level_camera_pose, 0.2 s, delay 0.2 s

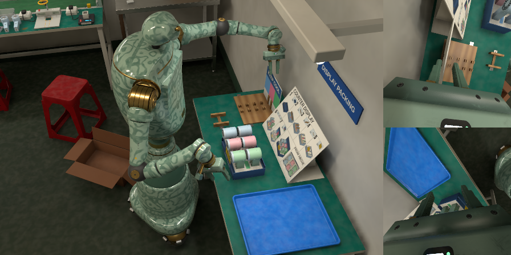R 97 1315 986, 43 90 -2, -86 41 29, 67. L 434 1248 1666, 7 90 -43, -99 0 -16, 27. Base. Camera 1489, -2 71 70, 100 2 0
R524829496543590498414541529067 L608812667507590457401500484027 B500500500

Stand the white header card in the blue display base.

L609813667507591458401500483027
